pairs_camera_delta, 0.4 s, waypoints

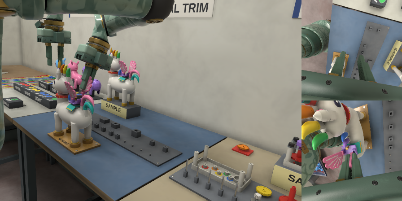R -211 -46 739, -31 95 -2, 60 22 77, 3. L -368 -147 886, -9 96 25, 67 -13 73, 30. Base. Camera 355, 8 -96 -25

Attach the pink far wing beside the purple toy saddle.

R: position x=-1 y=+5 z=+1 rotation rx=-0.1 ry=+0.1 rz=-0.4 grip=-3 | base forward=+0 left=+0 turn_left=+0.0
